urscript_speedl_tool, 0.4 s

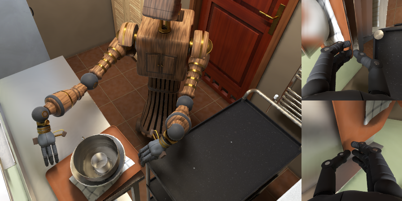R -480 1109 531, 17 72 -67, 47 -65 -59, 2, tips 0 -12 145, 23 7 146, 0 8 147, -23 7 147. L -29 1112 536, -61 76 -22, 73 65 23, 0, tips 0 12 143, 23 -11 147, 0 -4 145, -23 -11 146. Camera 1180, 0 77 64, 100 0 0

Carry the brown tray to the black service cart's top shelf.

speedl(in_tool([0.028, -0.016, -0.012, -0.01, 0.13, 0.00]), a=5) # right
rq_move(182) # right
set_thumb([0.000, -0.021, 0.000]) # right
set_index([0.000, 0.023, 0.000]) # right
set_middle([0.000, 0.027, 0.000]) # right
set_ring([0.000, 0.026, 0.001]) # right
speedl(in_tool([0.003, 0.034, 0.036, 0.00, 0.00, 0.01]), a=5) # left
rq_move(255) # left
set_thumb([0.000, 0.000, 0.000]) # left
set_index([0.000, 0.000, 0.000]) # left
set_middle([0.000, 0.000, 0.000]) # left
set_ring([0.000, 0.000, 0.000]) # left
